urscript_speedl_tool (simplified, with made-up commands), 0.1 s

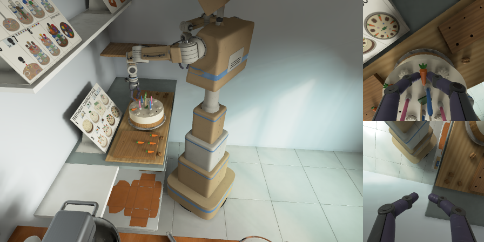R 48 783 1668, -1 100 0, -99 -1 -13, 19, tips 0 -18 146, 0 17 146. L -306 898 1380, 1 100 0, 55 -1 84, 10, tips 0 13 146, 0 -13 147. Base. Camera 1893, 2 62 78, 100 -3 0

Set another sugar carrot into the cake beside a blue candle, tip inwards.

right: speedl(in_tool([0.000, 0.000, 0.000, 0.00, 0.00, 0.00]), a=5)
right: rq_move(216)
right: set_thumb([0.000, 0.000, 0.000])
right: set_index([0.000, 0.000, 0.000])
left: speedl(in_tool([-0.010, -0.006, 0.021, 0.04, 0.01, 0.04]), a=5)
left: rq_move(255)
left: set_thumb([0.000, 0.000, 0.000])
left: set_index([0.000, 0.000, 0.000])
set_base([0.000, 0.000, 0.00])
